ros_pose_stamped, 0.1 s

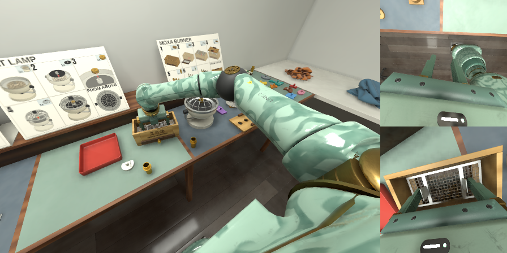R 644 -134 63, 27 -6 -96, -23 -97 -1, 110. L 385 365 259, 0 2 -100, -20 -98 -2, 38. Base. Head -32 45. Camera 166 -43 504, 61 -37 -70, -52 -85 0
right_pose: {position: {x: 0.6439, y: -0.1343, z: 0.0632}, orientation: {x: 0.983, y: -0.114, z: 0.141, w: 0.013}}
right_gripper: {position: 0.1100}
left_pose: {position: {x: 0.3848, y: 0.3650, z: 0.2594}, orientation: {x: -0.995, y: 0.102, z: 0.001, w: 0.008}}
left_gripper: {position: 0.0377}
base: {forward: 0.0000, left: 0.0000, turn_left: 0.000}
head: {pan: -0.551, tilt: 0.780}

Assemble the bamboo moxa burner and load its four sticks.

right_pose: {position: {x: 0.6439, y: -0.1350, z: 0.0706}, orientation: {x: 0.983, y: -0.114, z: 0.141, w: 0.012}}
left_pose: {position: {x: 0.3846, y: 0.3649, z: 0.2596}, orientation: {x: -0.995, y: 0.102, z: 0.001, w: 0.008}}
base: {forward: 0.0000, left: 0.0001, turn_left: 0.000}
head: {pan: -0.549, tilt: 0.780}
